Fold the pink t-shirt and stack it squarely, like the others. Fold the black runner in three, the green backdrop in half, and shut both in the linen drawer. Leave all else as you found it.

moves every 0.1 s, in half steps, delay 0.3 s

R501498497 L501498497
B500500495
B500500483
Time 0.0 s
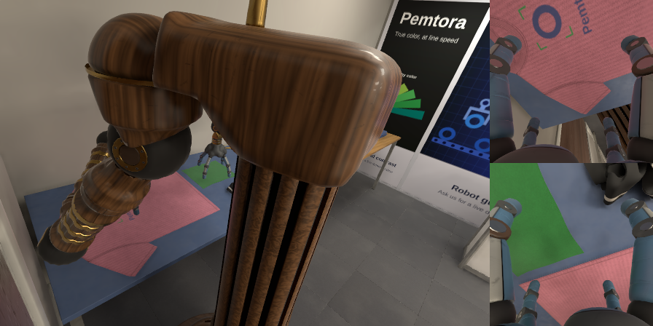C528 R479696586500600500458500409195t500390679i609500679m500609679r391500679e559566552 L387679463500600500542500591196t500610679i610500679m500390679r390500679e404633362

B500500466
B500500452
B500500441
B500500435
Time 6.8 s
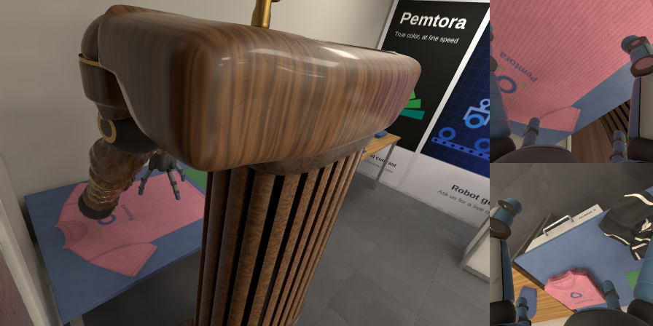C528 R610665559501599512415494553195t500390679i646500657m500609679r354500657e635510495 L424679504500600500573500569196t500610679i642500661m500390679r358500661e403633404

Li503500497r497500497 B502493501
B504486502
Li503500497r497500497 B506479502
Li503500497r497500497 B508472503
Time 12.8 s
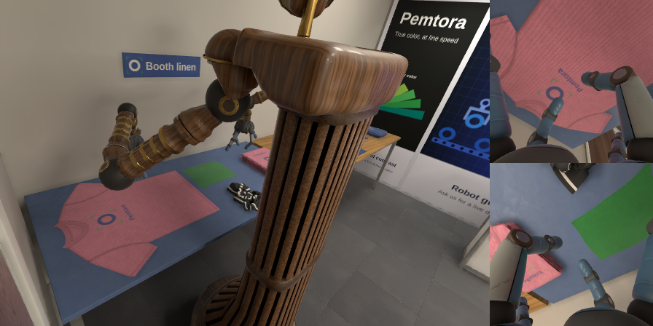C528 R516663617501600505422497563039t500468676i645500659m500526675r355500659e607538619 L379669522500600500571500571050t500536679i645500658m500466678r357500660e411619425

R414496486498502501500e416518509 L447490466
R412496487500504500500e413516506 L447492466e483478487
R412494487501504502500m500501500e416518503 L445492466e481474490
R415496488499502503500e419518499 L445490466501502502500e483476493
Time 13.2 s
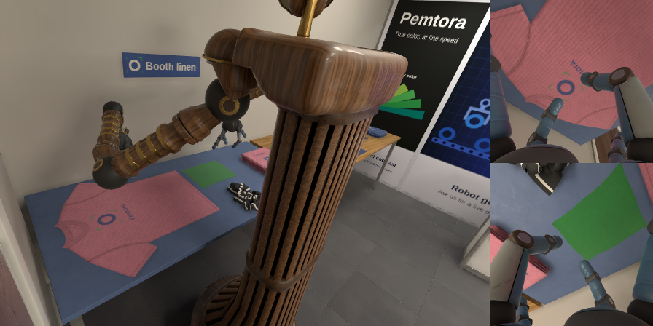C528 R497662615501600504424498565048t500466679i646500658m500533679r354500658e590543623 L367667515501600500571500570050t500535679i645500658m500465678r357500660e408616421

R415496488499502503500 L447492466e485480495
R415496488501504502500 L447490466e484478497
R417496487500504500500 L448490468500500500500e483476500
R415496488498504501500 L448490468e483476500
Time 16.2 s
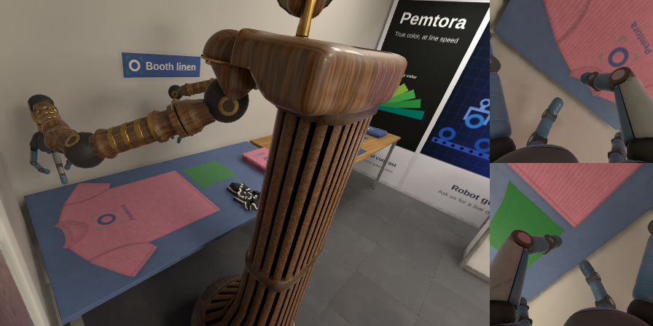C528 R414661605500600500432500573050t500465679i646500657m500535679r354500657e515557603 L315661486500600500573500569050t500535679i645500658m500465678r357500660e395594416

R504530501e492540494 L504528501e497526514
R503538501e491546493 L503538501e497534516
R503548501e490552491 L503546501e497538516
R504548499e491554493 L504546501e498540513
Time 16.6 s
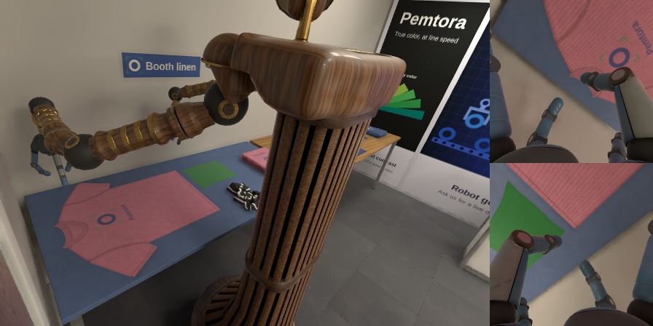C528 R414664605500600500432500573050t500465679i646500657m500535679r354500657e515560603 L315664485500600500573500569050t500535679i645500658m500465678r357500660e394596416

R504544499e493550492 L504542499e498540513
R504540499e492548494 L504538499e498538513
R504538499e491548493 L506538498e497536514
R504536499e492546494 L504536501e497534514
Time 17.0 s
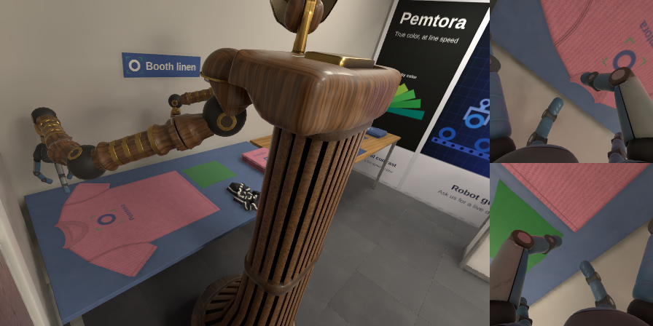C528 R414674605500600500432500573050t500465679i646500657m500535679r354500657e514569603 L315675486500600500573500569050t500535679i645500658m500465678r357500660e395605416

R504538501e492546494 L504538501e497534514
R504536501e492544494 L504536501e497534514
R503534501e492544494 L504532499e496534512
R502536499e492546494 L504534499e496536512
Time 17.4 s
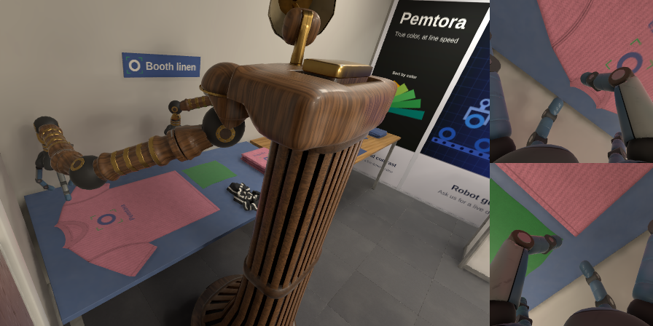C528 R414683605500600500432500573050t500465679i646500657m500535679r354500657e514578603 L315683486500600501573500569050t500535679i645500658m500465678r357500660e395614416

R504538499e492548494 L504536499e496536512
R504540499e491548493 L503540501e497536514
R504538499e492546494 L503538501e497536514
R502540499e492548494 L504538501e498538513
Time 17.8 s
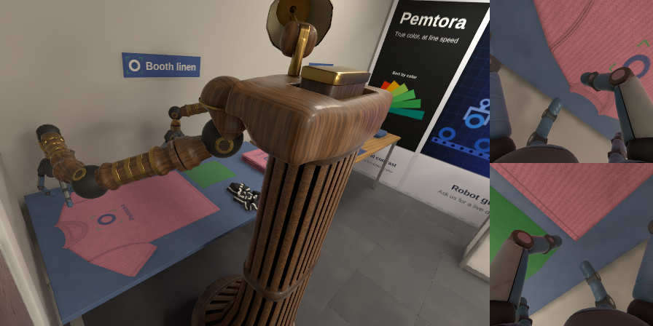C528 R414693605500600500432500573050t500465679i646500657m500535679r354500657e514589603 L315693485500600500573500569050t500535679i645500658m500465678r357500660e395625416

R503538501e492548494 L504536499e498536511
R504536501e494546494 L504536499e498536511
R504532499e494542494 L504532499e496534512
R502524499e494536496 L504524501e495530510
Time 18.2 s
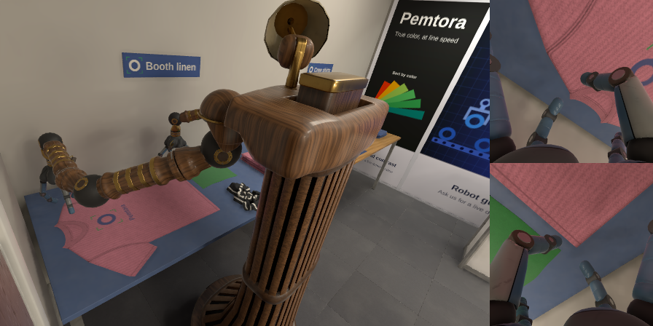C528 R414702605500600500432500573050t500465679i646500657m500535679r354500657e514598603 L315702486500600500573500569050t500535679i645500658m500465678r357500660e395634416

R502514499 L503512501e495518510
hold
hold
L504498499
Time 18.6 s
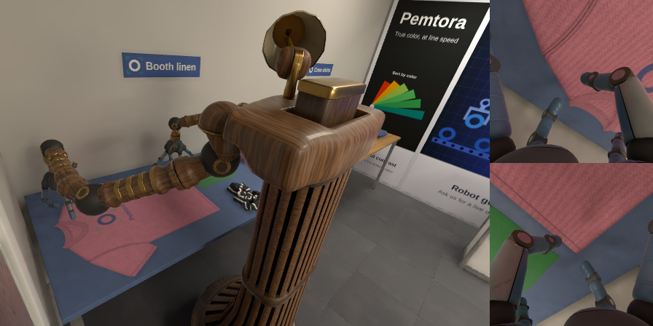C528 R414708605500600501432500573050t500465679i646500657m500535679r354500657e514604603 L315708486500600500573500569050t500535679i645500658m500465678r357500660e394640416

hold
hold
R504504501 L504502501
R506508500 L507506502
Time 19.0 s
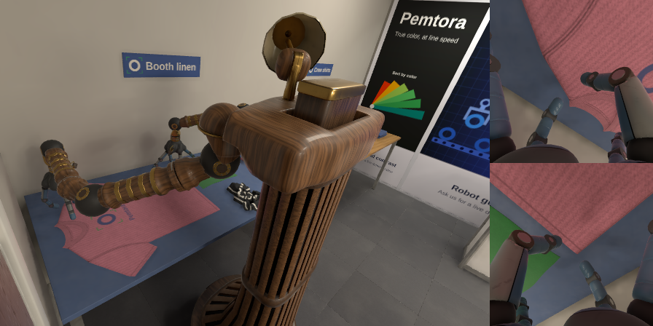C528 R414708605500600500432500573050t500465679i646500657m500535679r354500657e514605603 L315708485500600501573500569050t500535679i645500658m500465678r357500660e394641416

R506514500 L509512501
R506518498 L511516500500502500500
R506522498499500503500 L513520502
R506524498 L511524502
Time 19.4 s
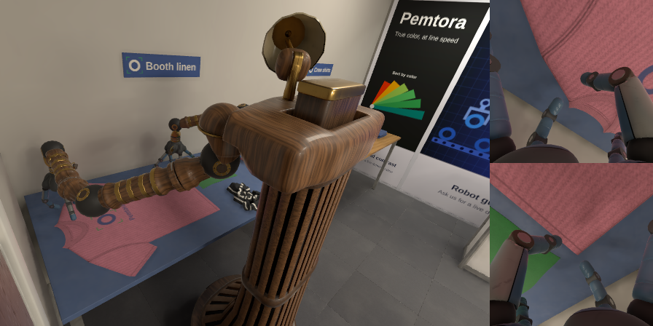C528 R415709605500600500432500573050t500465679i646500657m500535679r354500657e515605603 L315709486500600501573500569050t500535679i645500658m500465678r357500660e395641416

R506526500 L509526501498500501500
R504528499 L506524500
R504524499e487516488 L504522499
R504520499 L502520499
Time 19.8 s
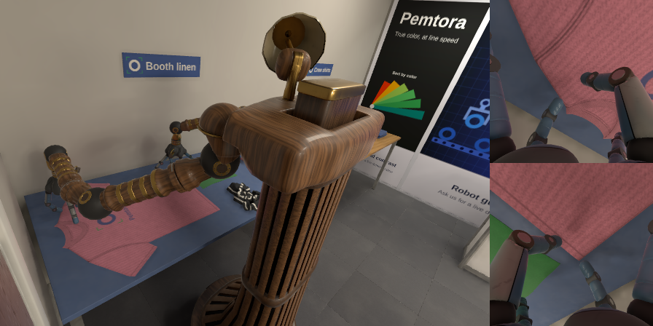C528 R415715605500600500432500573050t500465679i646500657m500535679r354500657e515609603 L317715486500600500573500568050t500535679i645500658m500465678r357500660e396644416

R504514501 L504514499
R503510501 L504508501
hold
hold
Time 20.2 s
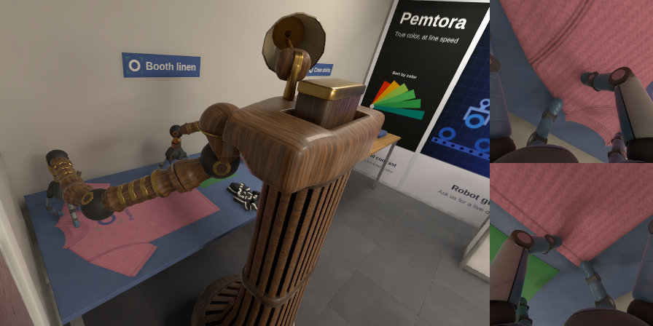C528 R416720605500600500432500573050t500465679i646500657m500535679r354500657e514612602 L317720486500600500573500568050t500534679i645500658m500465678r357500660e397646418

hold
R505504496t500505500m500495500 L504502501t500496500m500504500r497500497
R507506495 L505504502
R507506495t500505500m500495500 L508504504t500496500m500504500
R507506495t500504500m500495500 Lt500496500m500504500
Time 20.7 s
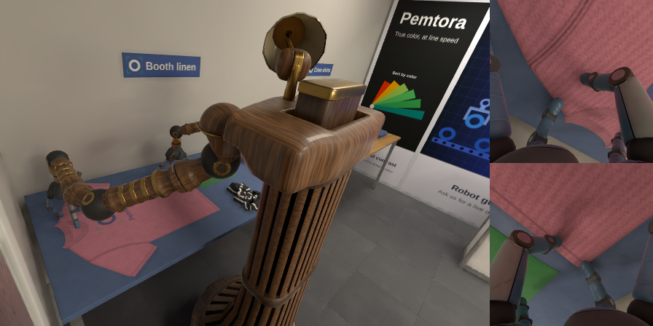C528 R416721605500600500432500573050t500465679i646500657m500535679r354500657e514613601 L318721486500600500573500568049t500534679i645500658m500465678r357500660e397647418

R506504494t500504500m500495500 L505502502t500497501m500504500
R507504495t500504500m500496500 L508502504t500497501m500504500
R507504495t500504500m500496500 L508502504t500497501m500504500
R509504495t500503501m500496501 L506502504t500497501m500504500
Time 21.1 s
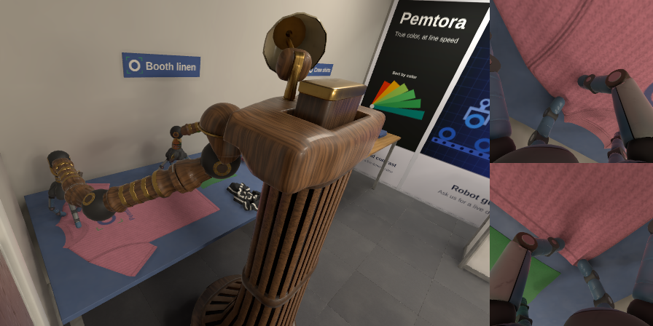C528 R416721604500600500432500573037t500472678i646500657m500529679r354500657e515613602 L318721487500600500573500568039t500528678i645500658m500470678r358500661e397647418

R509504495t500503501m500496501 L508502504t500497501m500504501
R507504495t500503501m500496500 L508504504t500496500m500505500
R507504495t500504501m500495500 L507504502t500496501m500505500
R507504495t500504500m500495500 L507504502t500496501m500505500
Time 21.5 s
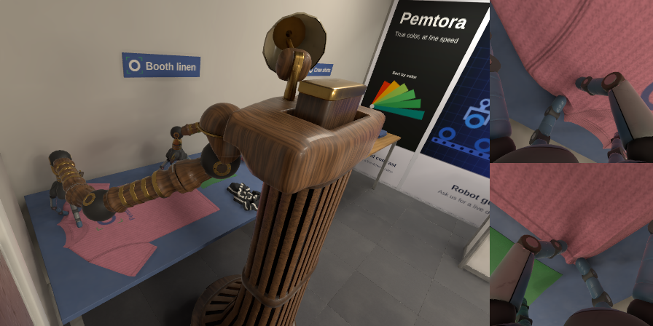C528 R417721603499600500432500573025t500478678i646500657m500523679r354500657e516612603 L319721488500600500573500568028t500522678i645500658m500475679r358500661e398648418

R507504495t500504500 L507502502t500497501m500505500
R507504495t500504500m500495500 L507504502t500496500m500505500
R507504495t500503501m500496501 L508504504t500495500m500506500
R507504495t500503501m500496501 L508504504m500506499
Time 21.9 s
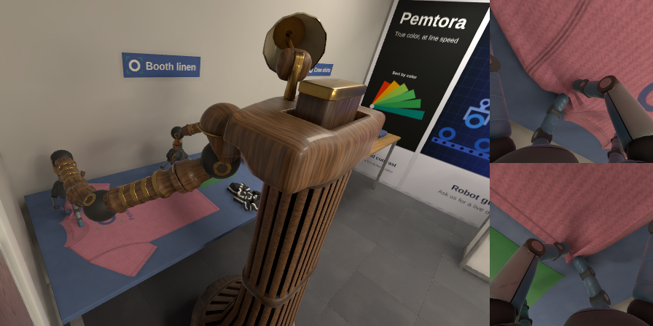C528 R418721602499600500432500573015t500483678i646500657m500518679r354500657e516612603 L320721489500600500574500568018t500516679i645500658m500479679r358500661e398648418

Rt500504500m500495500 Lt500496500m500506499
Rt500504500m500494500 Lt500496500m500506499
Rm500499499 Lt500501500m500506499
Rt500513492i497500503m500481488r503500503 Lt500494497m500510495
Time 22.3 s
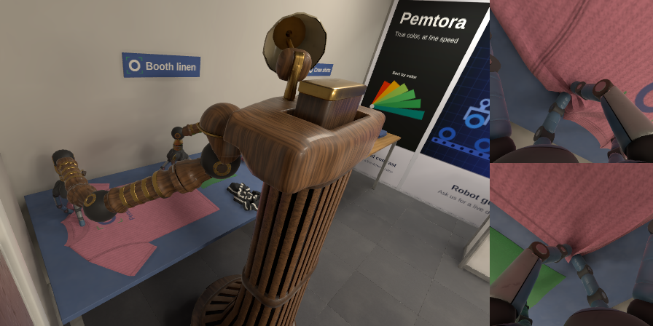C528 R419721601499600500432500573005t500488679i646500657m500512679r354500657e517612604 L321721490500600500573500568007t500511679i645500658m500485679r358500661e398648418

Rt500525483i493500506m500464473r507500506 Lt500481488i497500502m500528481r499500499
Rt500533475m500453460 Lt500470479i493500505m500541467r503500503
R504506499i492500506r508500506 Lt500468476i491500507m500544462r507500505
Ri492500506r508500506 Li493500505r508500506
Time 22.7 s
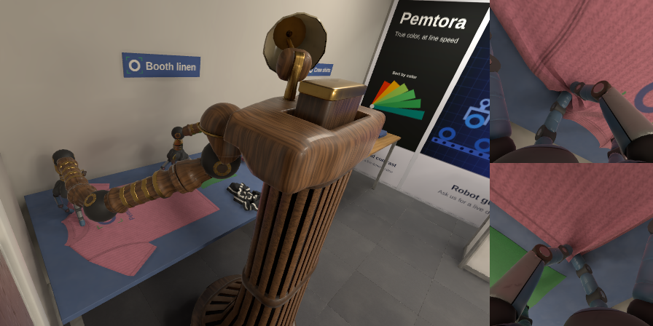C528 R419720601499600500432500573002t500490679i646500657m500511680r354500657e517612604 L321720490500600500573500568004t500510679i645500658m500487680r358500661e398648418

Ri492500506r508500506 Li496500503r508500506
Ri492500505r508500505 Lr508500505
R504504499i492500505r508500505 L504502499i501500499r506500504
R506498498i492500505r508500505 L504498499
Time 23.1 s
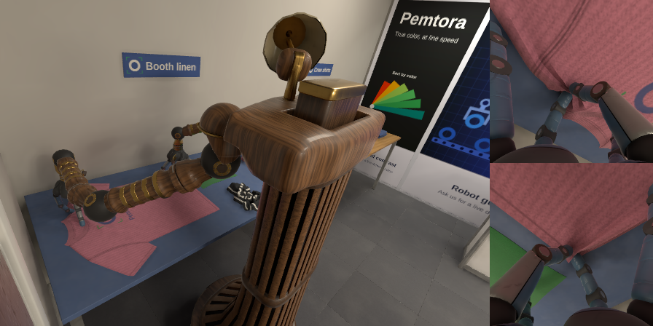C528 R419721601499600500432500573000t500490679i637500665m501510679r363500665e517612604 L321721490500600500573500568000t500508678i631500669m500489679r365500666e398648418

R505490496i492500505r508500505 L504490499r505500503e494490502
R507478495i492500504r508500504e496486501 L504480499i502500498r504500502
R507466495e501478504 L501470497
R509458495i496500502r504500502e499478504 L504462499r502500501
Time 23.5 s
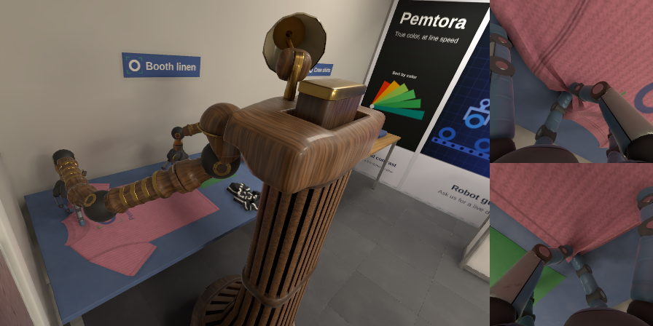C528 R419720601500600500432500573000t500490679i627500671m501510679r373500672e517612604 L321720490500600500573500568000t500508678i627500673m500489679r372500671e398648418

R511456494i496500502r504500502 L504460499r503500502
R510456492501500502500 L502464499503500501500r504500502
R510458492 L503466501503500503500r502500501
R510456492503500501500 L504466499
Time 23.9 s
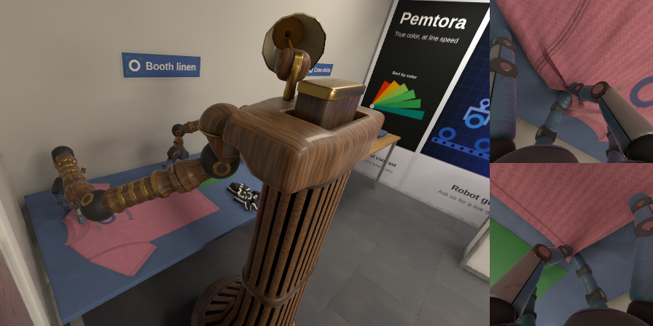C528 R420713600499600500432499573000t500490679i619500676m501510679r381500676e520605606 L321714490500600500573500568000t500508678i623500675m500489679r377500674e397646416

R512458492503500501500 L504464499501500502500r501500500
R511458490503500501500e506474504 L502466499503500503500
R512458492503500501500e506474504 L503468501r502500500
R511458490501500502500e506474504 L504468499503500501500r503500501e493486498
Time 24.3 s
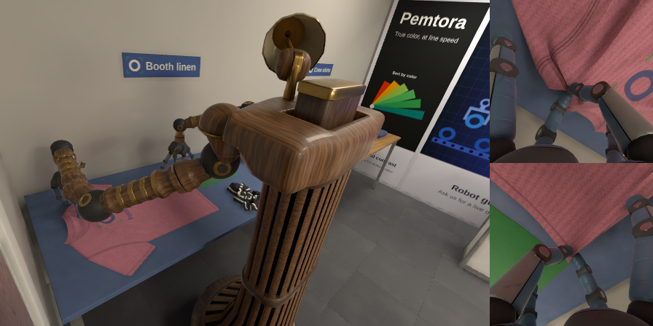C528 R422704598498600502432497573000t500490679i616500677m501510679r384500677e523600609 L321707490498600501573500568000t500508678i623500675m500489679r380500675e396645414

R511460490501500502500 L504470499503500501500r503500501
R511462490503500501500 L502472499503500503500
R512468492503500501500 L503478501
R511476494501500502500 L502482499
